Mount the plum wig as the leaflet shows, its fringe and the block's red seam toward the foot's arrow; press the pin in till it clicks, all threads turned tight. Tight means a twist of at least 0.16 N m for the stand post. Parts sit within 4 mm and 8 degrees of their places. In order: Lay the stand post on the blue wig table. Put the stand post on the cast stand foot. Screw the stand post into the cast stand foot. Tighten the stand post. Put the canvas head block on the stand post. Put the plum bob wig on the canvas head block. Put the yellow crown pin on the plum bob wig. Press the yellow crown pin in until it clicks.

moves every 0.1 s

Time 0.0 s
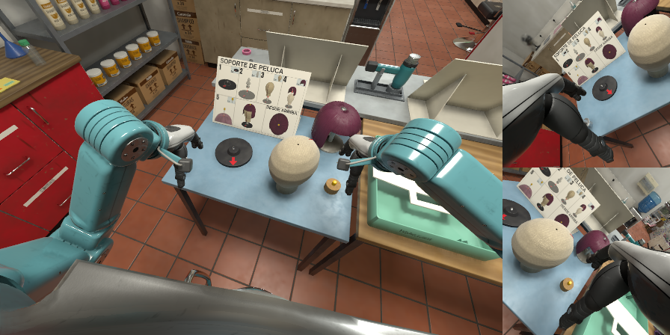C554 R559602321500600500517500598096t515488623i521606624m504606625e610579256 L462597322500600500483500402096t515512623i521394624m504394625e417601271 E510554

Lm500501500
R500500499500499500500 L498498504500501500500t500494501i500506501m500506500
R501499498500497500500 L494495509500502500500t500489501i500511501m500512500e493494507
R503498497500493500500 L488493517500503500500t500489501i500512501m500512500e481486512
R504497495500491500500 L482492526500505500500t500487500i500512500m500512500e469478514
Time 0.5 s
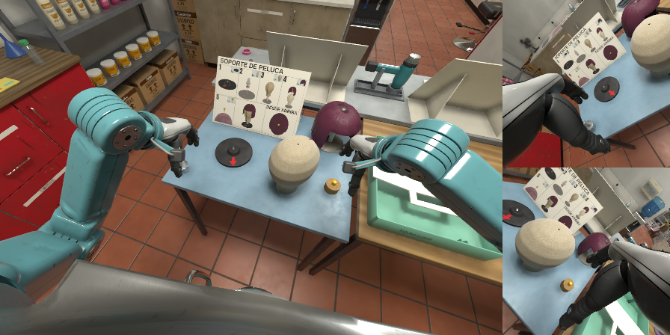C554 R559601320500600500511500599096t515488623i521606624m504606625e611578255 L459594328500600500479500402080t515501624i521406626m504406625e413598274 E510554

R505496494500489500500 L478501533500506500500t500488500i500511500m500512500e468479506
R506496493500487500500 L476515536500507500500t500488500i500511500m500512500
R507496492500485500500 L476528535500507500500t500487500i500511500m500512500
R507495491500484500500 L478536533501506500500t500494500i500507500
R507495491500484500500 L479539531501506500500t500492499i500505499m500502499
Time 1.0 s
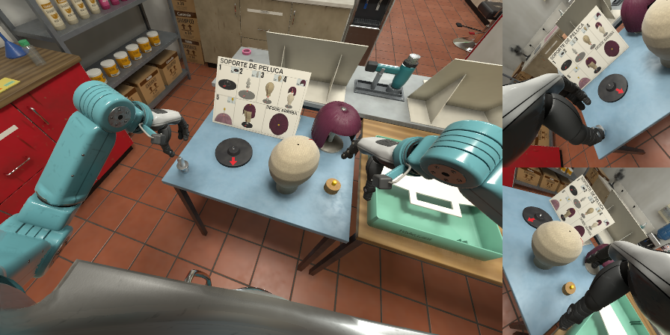C554 R563599316501600500485500599096t515488623i521606624m504606625e619573248 L447606345500600499468499405048t515485624i521422626m504422625e401592273 E510554

R507495492500485501500 L479540530501506500500t500501500i500502500m500502500
R507496492500485501500 L479540530501506500500t500497500i500504500m500504500
R507495492500484500500 L479541530501506500500t500496500m500502500
R507495492500484500500 L480541530501506500500t501481497i500512498m500506499
R507496492499485500500 L480541530500506500500t500498500i500502500m500501500
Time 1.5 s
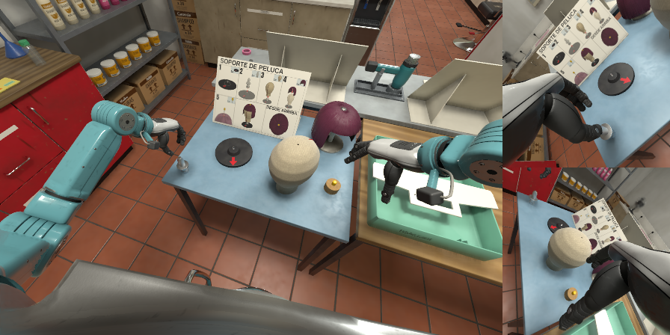C554 R566597312500600501458500591096t515488623i521606624m504606625e625567240 L436626361500600499458500409031t516474623i521430625m504426625e401592273 E510554

R506497493499487500500 L482538528500505500500t500490498i500507499m500505499
R505497494500489500500 L484533525501505500500t499508501i500495501m500499501
R504497495500491500500 L488526519501504500500
R503498496500493500500 L491519513501503501500
L495511507
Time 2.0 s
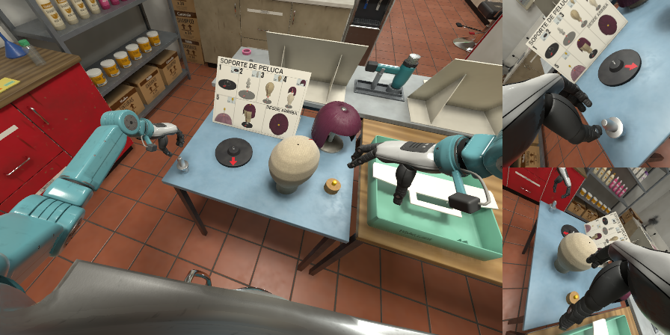C554 R568595309500600501443500582096t515488623i521606624m504606625e628562236 L429640372500600500451500413038t515480624i521427625m504426625e405590281 E510554

L499505503i500499500
hold
hold
L500501500
L500507500
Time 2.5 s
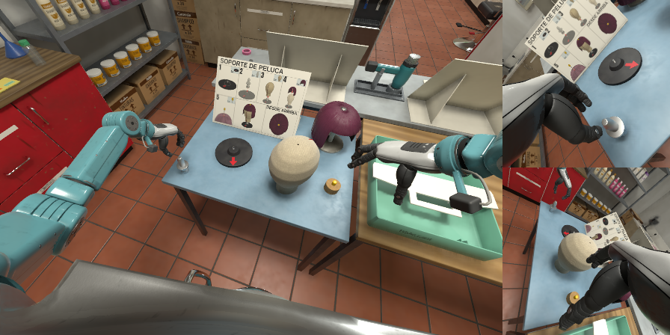C554 R568595309500600500443500582096t515488623i521606624m504606625e628562236 L429641372500600500451500413040t515480624i521426625m504426626e406590282 E510554

L501514500
L501520500
L500523500
L500523500
L500521500
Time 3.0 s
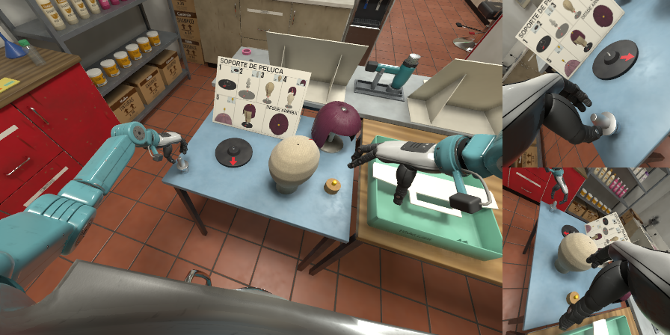C554 R568595309500600500443500582096t515488623i521606624m504606625e628562236 L429652372500600500451500413040t515480624i521426625m504426626e409591282 E510554

L500519500
L500518500
L500516500500500500500
L500514500
L500509500
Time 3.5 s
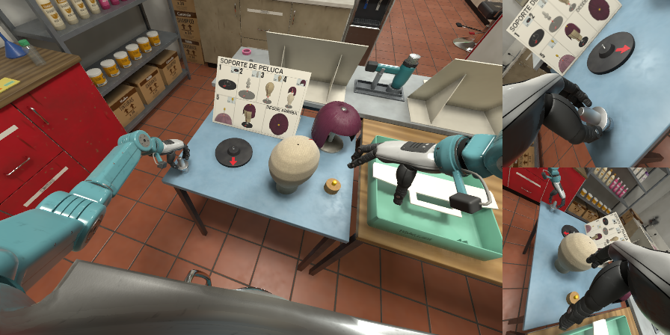C554 R568595309500600500443500582096t515488623i521606624m504606625e628562236 L429660372500600500451500413040t515480624i521426625m504426626e413592284 E510554

L500503500
hold
Lt500498500i500503500m500503500
Lt500495500i500505500m500505500
Li500505500m500505500
Li500505500m500506500
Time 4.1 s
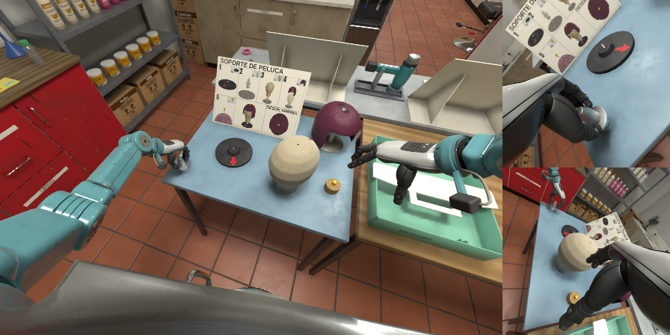C554 R568595309500600500443500582096t515488623i521606624m504606625e628562236 L429660372500600500451500413032t515477624i521430625m504430626e414592284 E510554

Lt500497500i500505500m500506500
Lt500497500i500505500m500506500
Lt500497500i500505500m500506500
Lt500497500i500505500m500506500
Lt500496501i500505500m500506500
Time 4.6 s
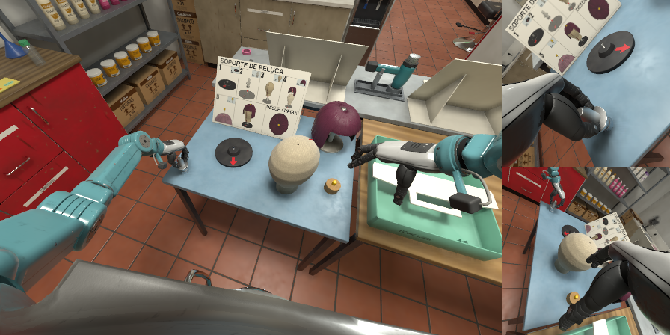C554 R568595309500600500443500582096t515488623i521606624m504606625e628562236 L429660372500600500451500413020t515473624i521437626m504439626e414592284 E510554

Lt500499501m500503500
Lt501493498i500504498m500502498
Lt501485495i499509496m500504497
Lt502478492i499512495m500506496
Lt502480494
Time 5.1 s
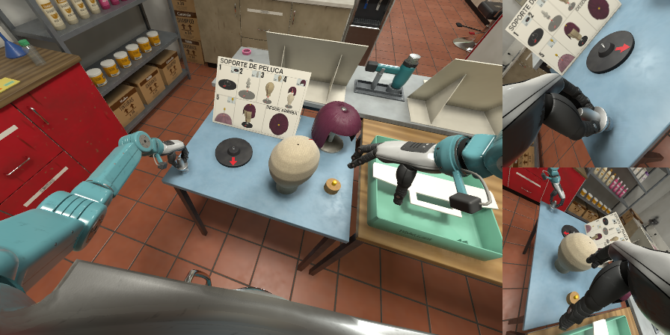C554 R568595309500600500443500582096t515488623i521606624m504606625e628562236 L429661372500600500451500413016t515471624i521439625m504440625e414592284 E510554

Lt501486496i500510497m500505498
hold
hold
hold
hold
L500499501
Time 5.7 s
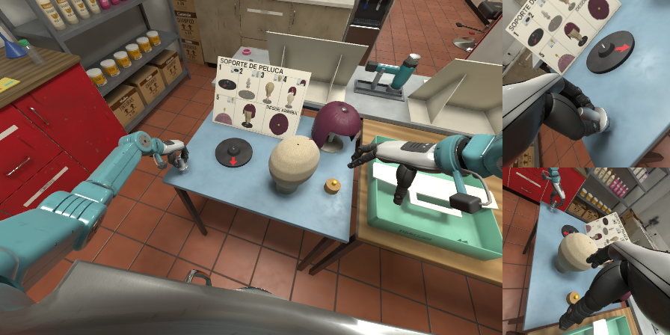C554 R568595309500600500443500582096t515488623i521606624m504606625e628562236 L429661372500600500451500413016t515471624i522439625m504441625e414592284 E510554

hold
hold
hold
L500493500
L500486499
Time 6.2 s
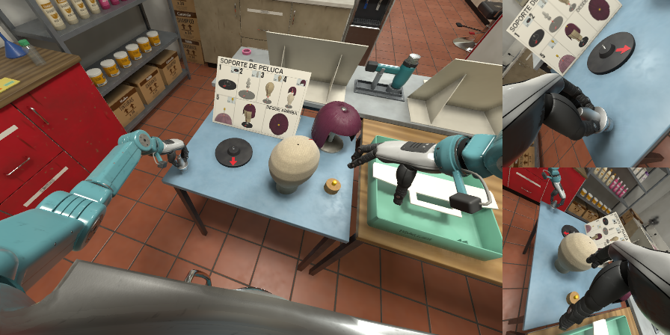C554 R568595309500600500443500582096t515488623i521606624m504606625e628562236 L429659372500600500451500413016t515471624i522439625m504441625e413592284 E510554

L502482491500499500500
L505483480500498499500t501485496
L508485467500497500500t501483495i499512496m501506498
L510488458500496500500t501481494i499513496
L512491453500496500500t502480494m501507498
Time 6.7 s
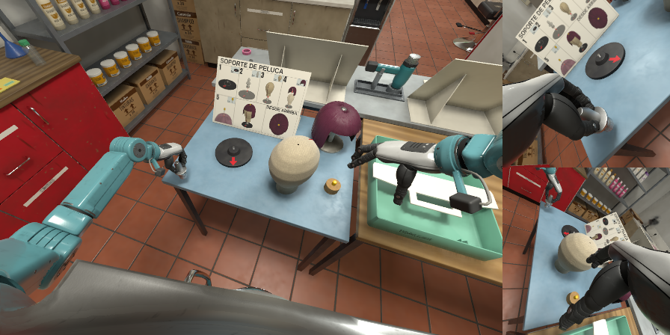C554 R568595309500600500443500582096t515488623i521606624m504606625e628562236 L433651357500600500456500410016t515471624i522439625m504440625e405596270 E510554

L513491453500496499500i499514495e489511456
L516492455499496499500
L519494458499495500500
L520495464500495500500
L520497470500495500500
